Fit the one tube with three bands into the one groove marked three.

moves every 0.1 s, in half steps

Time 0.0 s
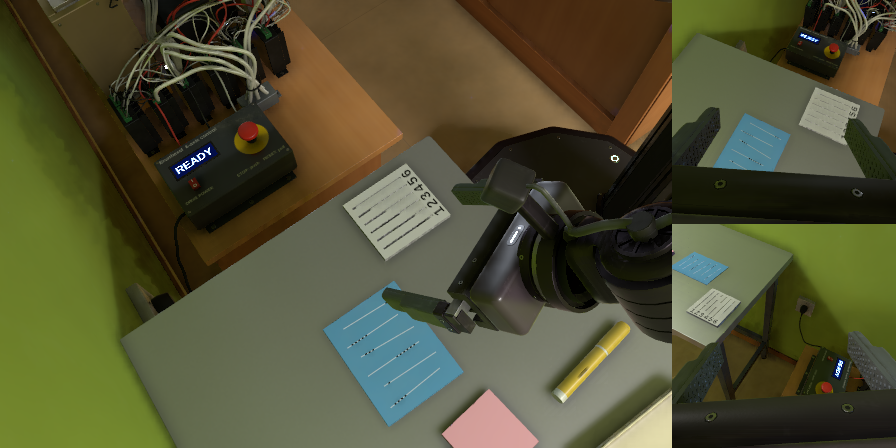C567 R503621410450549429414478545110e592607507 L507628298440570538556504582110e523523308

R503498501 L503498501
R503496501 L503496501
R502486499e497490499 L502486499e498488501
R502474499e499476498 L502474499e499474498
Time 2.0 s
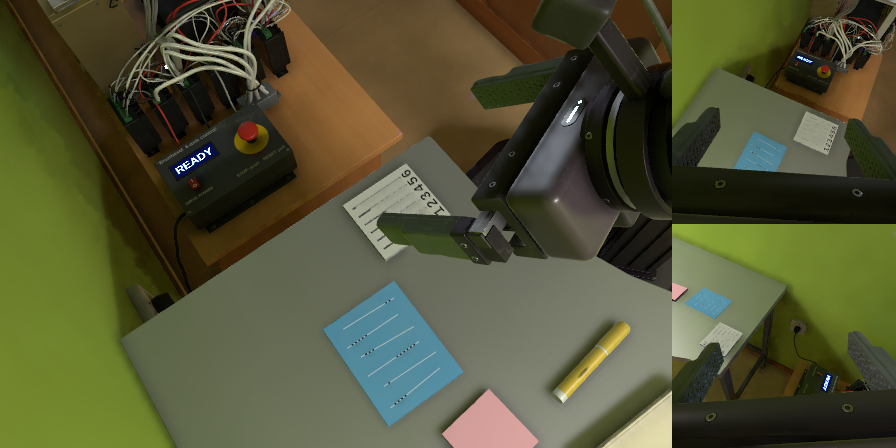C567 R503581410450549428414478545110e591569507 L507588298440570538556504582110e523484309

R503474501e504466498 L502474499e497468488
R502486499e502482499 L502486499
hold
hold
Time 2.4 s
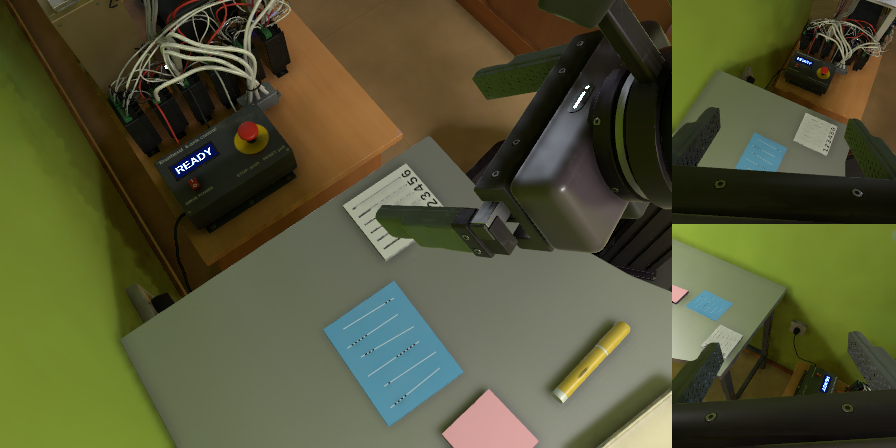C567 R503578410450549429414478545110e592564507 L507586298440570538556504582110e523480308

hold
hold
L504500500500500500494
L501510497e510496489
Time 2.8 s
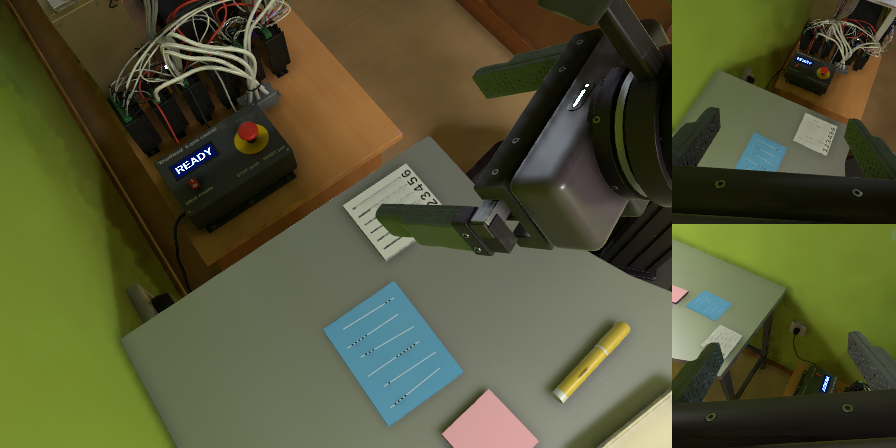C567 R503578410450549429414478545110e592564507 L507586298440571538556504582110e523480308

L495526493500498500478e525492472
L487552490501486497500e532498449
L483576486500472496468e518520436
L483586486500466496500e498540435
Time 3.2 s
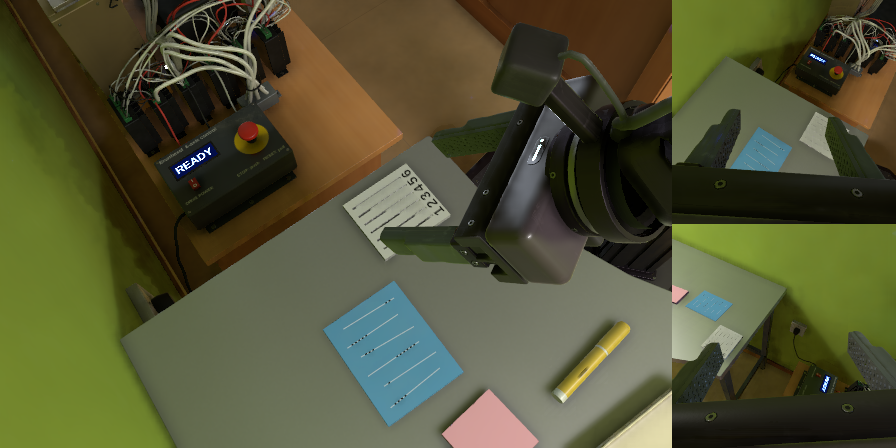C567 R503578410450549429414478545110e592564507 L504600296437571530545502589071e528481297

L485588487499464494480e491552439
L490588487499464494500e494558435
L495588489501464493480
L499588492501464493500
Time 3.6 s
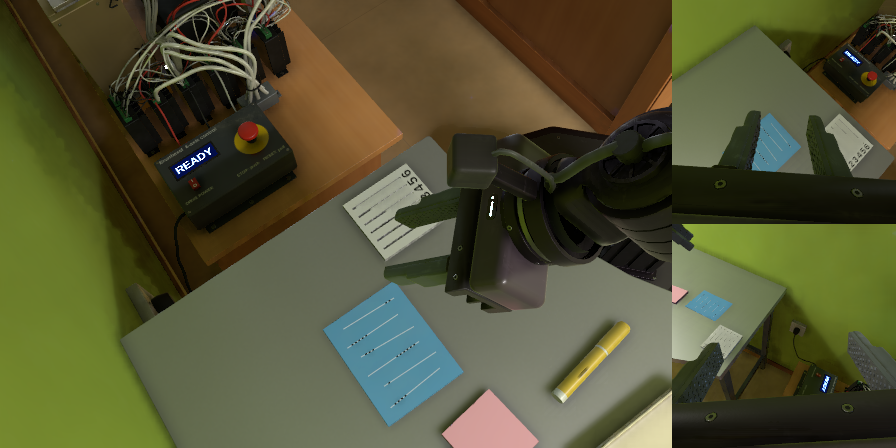C567 R503578410450549429414478545110e592564507 L501620293435574513519499598037e527495281

L501590493499462494480
L505590496499462494500
L505588498499464494489
L508588499499464494500e548598440
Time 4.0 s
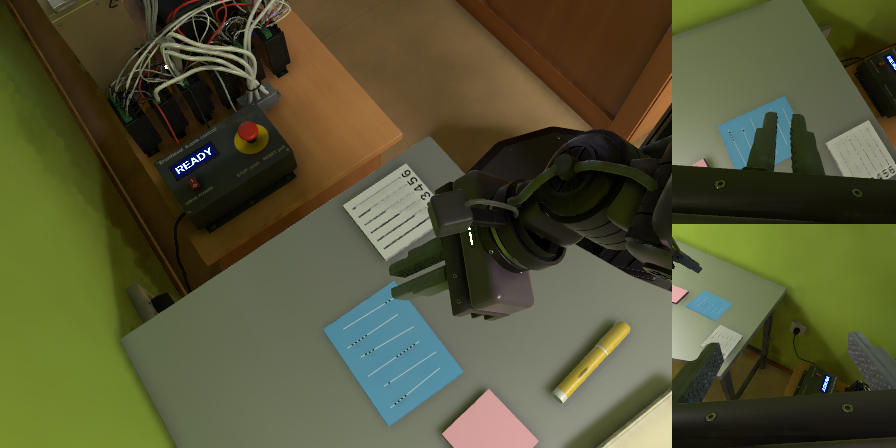C567 R503578409450549429414478545110e592564507 L501640292437577495491499600012e532514267

L513588499501464493500e574606439
L517586504501464493500
L521586508501466493500
L521578508501468493500
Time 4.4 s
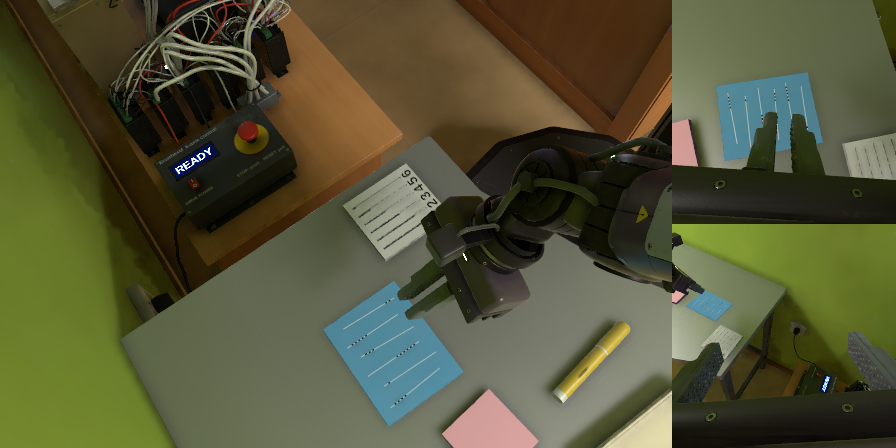C567 R503578409450549429414478545110e592564507 L504660292445581479464499593012e548540256

L518564507502472495500
L516546506501482497500
L511526506499490498500
L506510504
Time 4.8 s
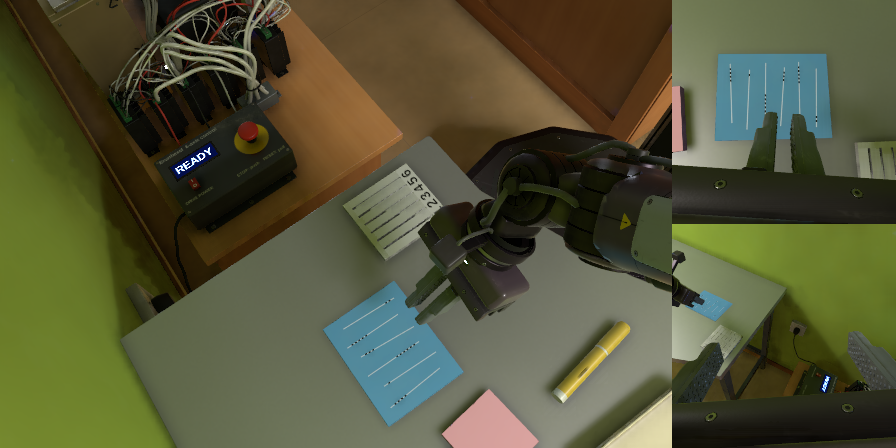C567 R503578410450549429414478545110e592564507 L506669293449582473453500588012e556555257

L503502503500498500500
hold
hold
L502498499
hold
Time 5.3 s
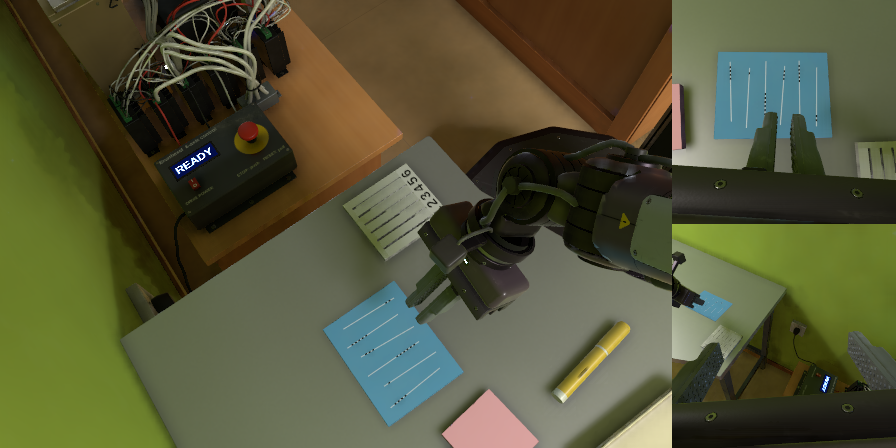C567 R503578410450549429414478545110e592564507 L507669294450582472452500588012e556555257

L496502495
L484508489
L468520481
L456532474
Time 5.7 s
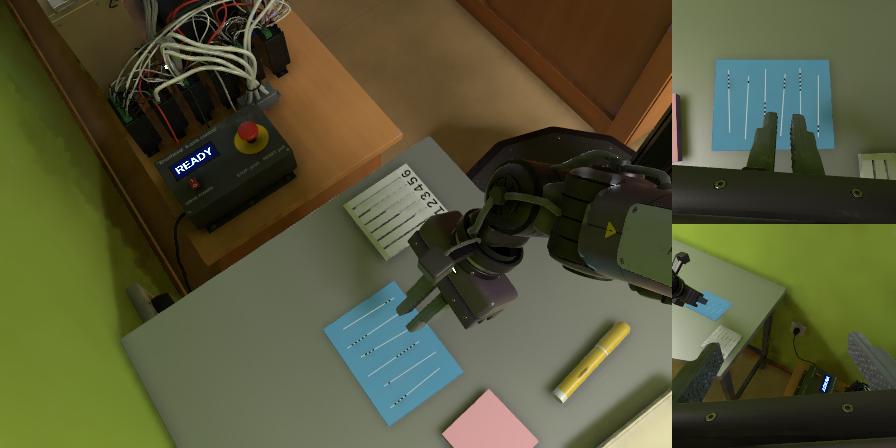C567 R503578410450549429414478545110e592564507 L502672291449582472452500588012e556556257

R503500501 L459538476502500499500
L473540483
L490534491
L499522498
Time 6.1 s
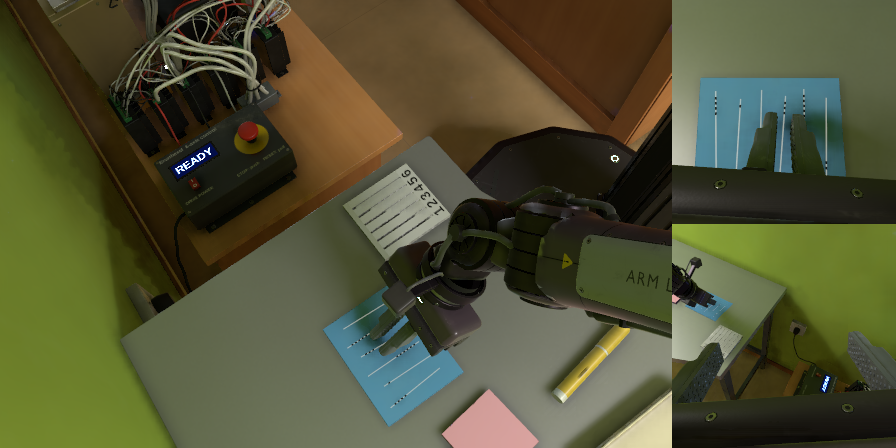C567 R503578410450549429414478545110e592564507 L496680287450582473452500588012e558564259

L503512501
L501508502
hold
L502502499500500500488
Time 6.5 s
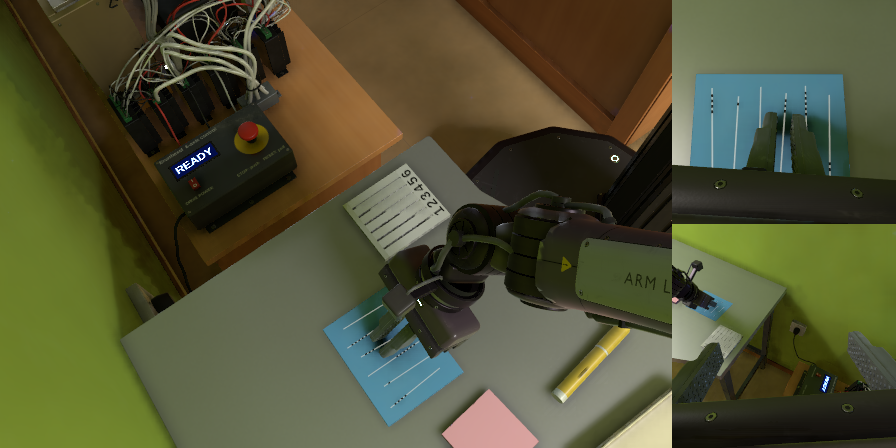C567 R503578410450549429414478545110e592564507 L496682287450582473452500588012e558566260

hold
hold
hold
hold
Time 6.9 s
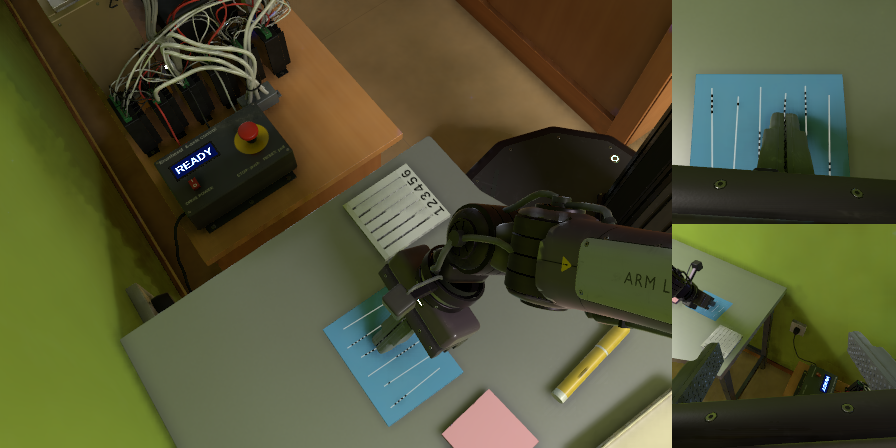C567 R503578410450549429414478545110e592564507 L496682287450582473452500588000e558566260

hold
L503492501
L502482504
L503464516500498500500
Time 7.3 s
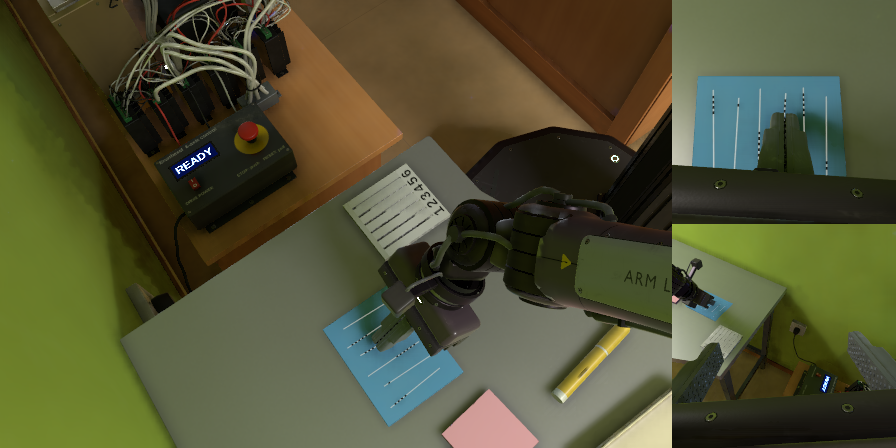C567 R503578410450549429414478545110e592564507 L496680288450582473452500588000e558564260

L506452534500496500500
L508458558500496500500
L509472577500496500500
L510488587501494502500e515562524
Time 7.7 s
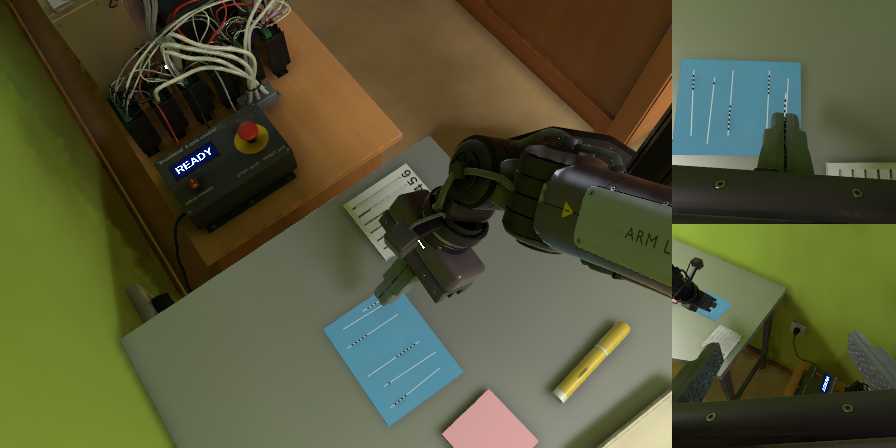C567 R503578410450549429414478545110e592564507 L497672301451582471449500586000e557564260

L510498587500494500500
L512506587500494500500e500578544
L509512586499494503500e506588559
L509518577e522594571
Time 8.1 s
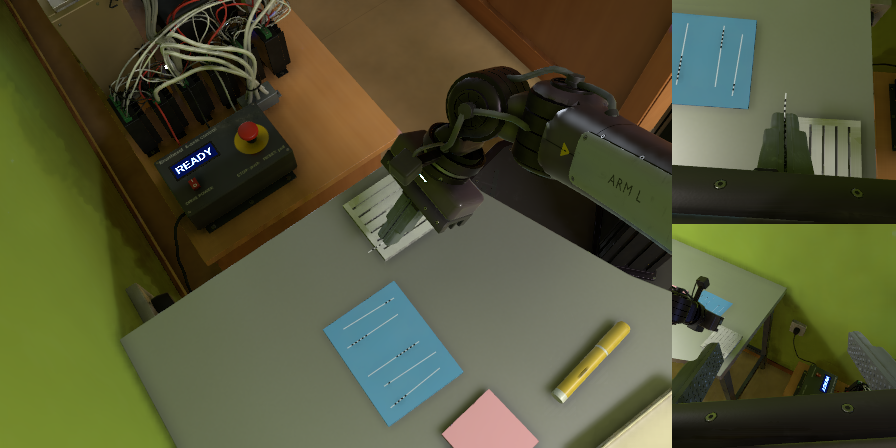C567 R503578410450549429414478545110e592564507 L499674320452582469445499584000e559581269

L510520563500496500500e532584573
L509518542e525558557
L505514522e514534537
L501506508e506516519
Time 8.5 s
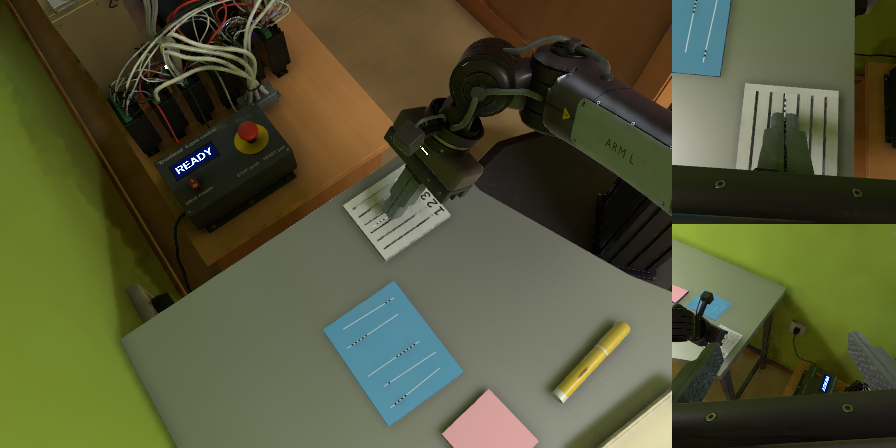C567 R503578410450549428414478545110e592564507 L500678329453582468444500583000e564594281

hold
hold
L502500499
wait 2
L499502498
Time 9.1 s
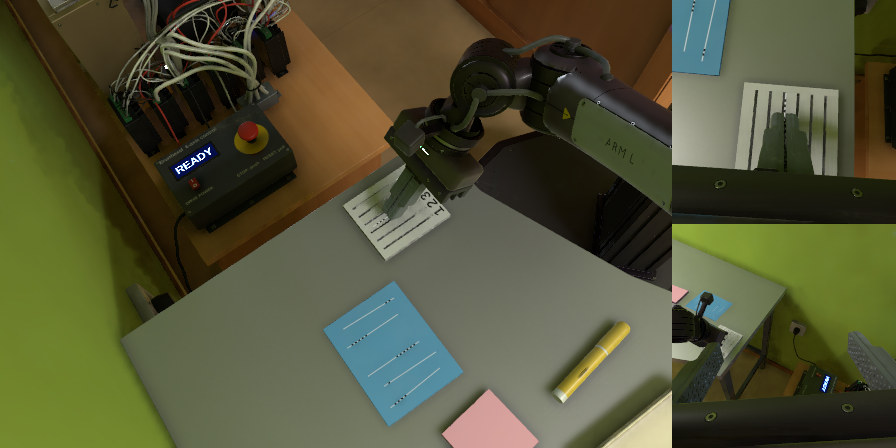C567 R503578410450549429414478545110e592564507 L500678329452582468444500583000e565595282

L498506496
L501510497
L502510499498498501500
L502508499
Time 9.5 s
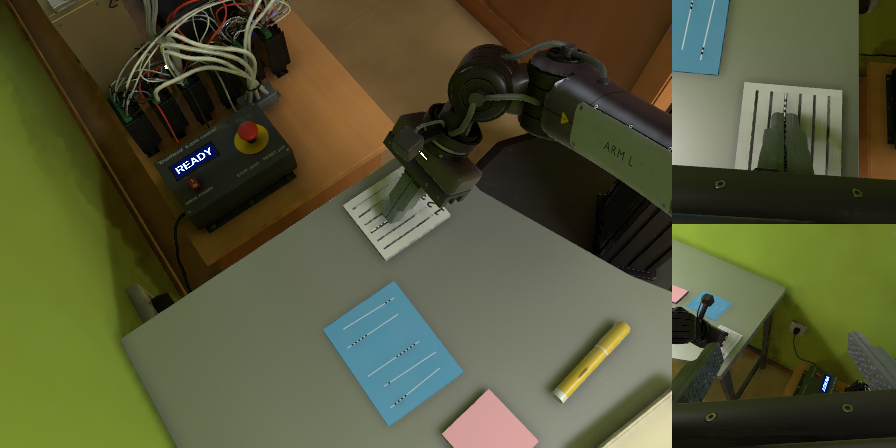C567 R503578410450549429414478545110e592564507 L500680328453582467444500583000e565596283

L501504502500500500500
L502502499
hold
hold
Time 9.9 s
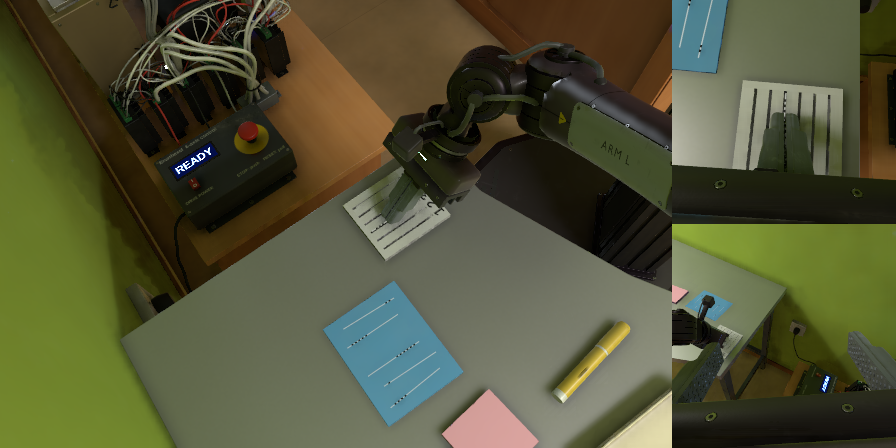C567 R503578410450549428414478545110e592564507 L500681328453582467444500583000e565596283

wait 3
L502498499
hold
hold
L502498499500500500510
L502498499500500500509
hold
hold
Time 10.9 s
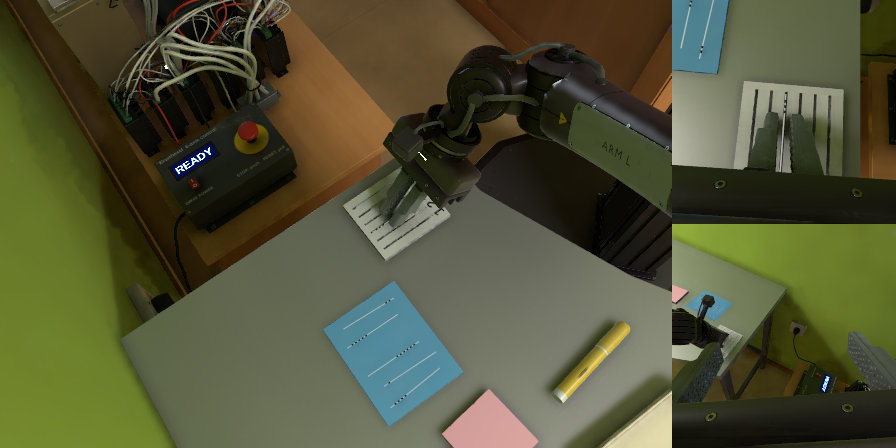C567 R503578410450549428414478545110e592564507 L500681328453582467444500583010e565596283

L503498501500500500504
L503486501
L505470502500500500532e496494495
L515448509e503500501
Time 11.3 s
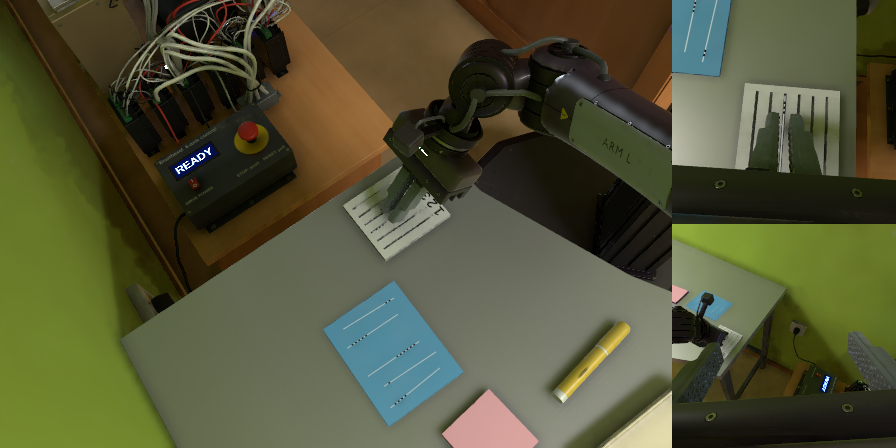C567 R503578410450549428414478545110e592564507 L500677328453582468444500583008e564595282

L524432516e509512516
L527444517e508518523
L520468511500500500500e504516520
L509486505
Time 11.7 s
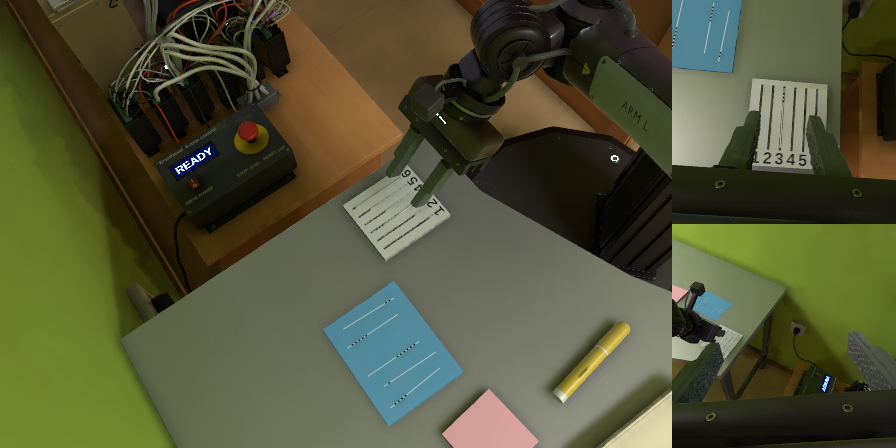C567 R503578410450549428414478545110e592564507 L505666332453582468444500583040e566597285

hold
L501500497
hold
hold
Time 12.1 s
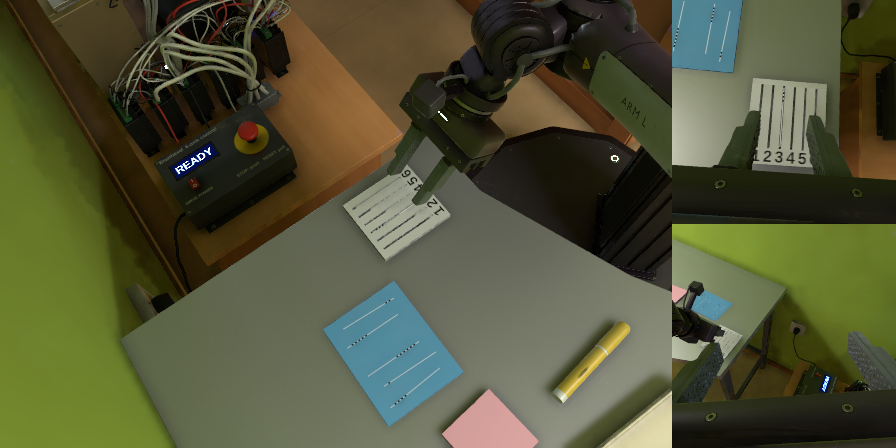C567 R503578410450549429414478545110e592564507 L505666332453582468444500583040e566598286

hold
hold
hold
hold
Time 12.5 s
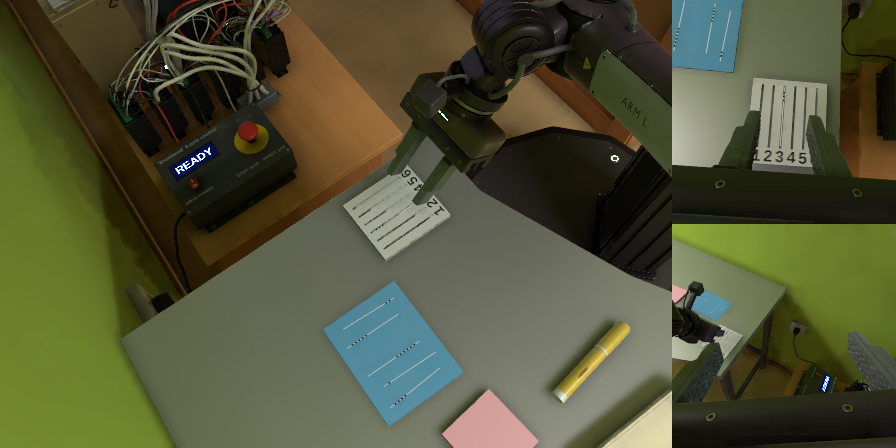C567 R503578410450549428414478545110e592564507 L505666332453582468444500583040e566598286

hold
hold
hold
hold
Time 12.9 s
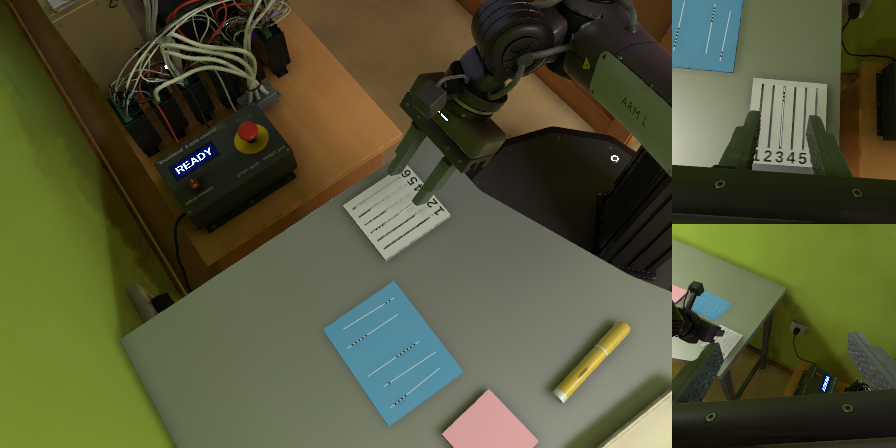C567 R503578410450549428414478545110e592564507 L505666332453582468444500583040e566598286

done
